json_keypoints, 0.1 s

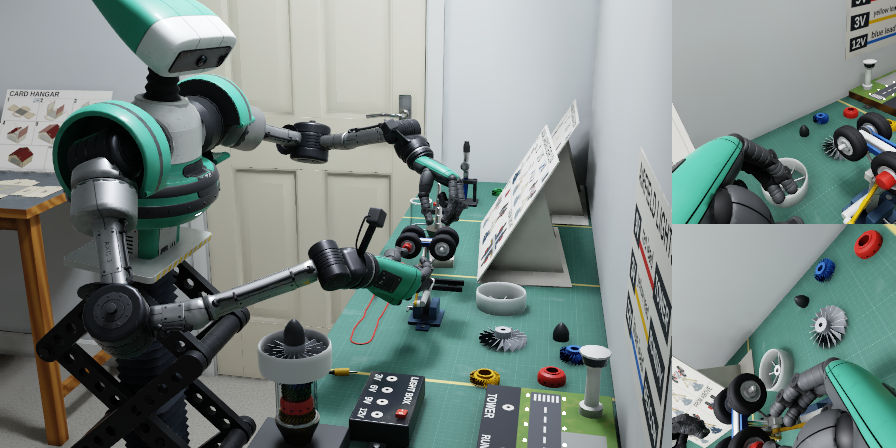R 547 -74 140, 0 100 -4, 85 -2 -53, 21, tips 16 29 125, 24 65 126, 6 65 125, -10 40 66, -22 40 59. L 565 129 158, 1 -50 -87, -97 22 -13, 19, tips 15 -30 125, 23 -64 125, 6 -64 125, -10 -40 66, -21 -39 60. Base. Camera 776 -1404 617, -25 92 -29, 97 26 -2
{"right": {"points": [546.8, -193.5, 144.6, 529.5, -73.2, 151.1, 564.1, -74.0, 129.3], "thumb": [15.9, 29.3, 124.9], "index": [24.1, 65.2, 125.7], "middle": [5.8, 65.2, 125.5], "ring": [-9.8, 40.0, 66.3], "little": [-21.7, 39.6, 59.3]}, "left": {"points": [564.4, 188.8, 262.4, 546.3, 133.2, 155.9, 583.8, 124.6, 161.1], "thumb": [14.9, -30.3, 124.6], "index": [23.4, -64.1, 125.0], "middle": [6.0, -64.0, 125.1], "ring": [-10.1, -40.2, 65.9], "little": [-21.1, -38.8, 59.9]}, "base": [0.0, 0.0, 0.000]}

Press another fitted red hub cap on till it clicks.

{"right": {"points": [546.3, -226.5, 163.0, 519.8, -106.3, 160.9, 567.4, -108.9, 133.6], "thumb": [15.9, 21.3, 124.9], "index": [24.2, 71.0, 125.2], "middle": [5.8, 70.9, 124.9], "ring": [-9.9, 40.7, 65.5], "little": [-21.1, 39.2, 58.6]}, "left": {"points": [556.0, 191.7, 275.5, 531.2, 143.3, 165.2, 583.1, 131.0, 172.1], "thumb": [15.0, -22.4, 123.8], "index": [23.4, -70.9, 125.1], "middle": [6.0, -71.5, 125.1], "ring": [-10.2, -40.1, 65.9], "little": [-21.0, -38.8, 59.4]}, "base": [0.1, 0.8, 0.001]}
